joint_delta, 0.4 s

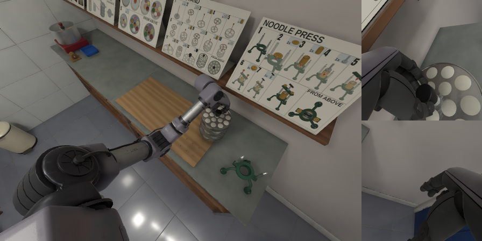R joints 21 3 116 -7 -100 0, 523 -318 283, 0 -12 -99, 99 -11 1, 96, tips 15 -12 123, 26 105 124, 5 106 125, -16 106 122, -40 102 103. L joints 34 14 89 28 -89 -20, 621 321 245, -1 1 -100, -91 40 1, 28, tips 16 -26 124, 22 -69 125, 5 -69 125, -12 -41 57, -27 -39 53. Torso joints 550. Base. Head 56 57. Camera 199 58 850, 30 46 -84, 83 -55 0

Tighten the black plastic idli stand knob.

R500500501499499499500t500500500 L650536249729353018498t500499500i500500500m500500500r500499499l500500499
